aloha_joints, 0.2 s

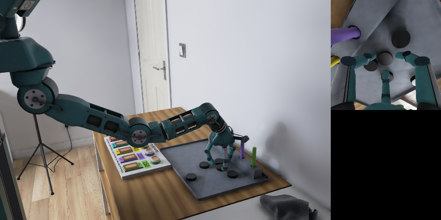R joints 8 54 51 15 -68 157, 703 -59 32, 1 0 -100, -97 -24 -1, 53, tips 0 -36 153, 30 17 152, -30 17 152. Torso joints 565. Base. Camera 170 -941 618, 31 89 -32, 94 -34 -6
[0.137, 0.942, 0.897, 0.262, -1.183, 2.746, 0.36, 0.000, -0.036, 0.153, 0.030, 0.017, 0.152, -0.030, 0.017, 0.152, 0.565, 0.000, 0.000, 0.000]

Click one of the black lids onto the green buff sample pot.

[0.137, 0.936, 0.871, 0.266, -1.153, 2.736, 0.36, 0.000, -0.036, 0.153, 0.030, 0.018, 0.152, -0.030, 0.018, 0.152, 0.565, 0.000, 0.000, 0.000]
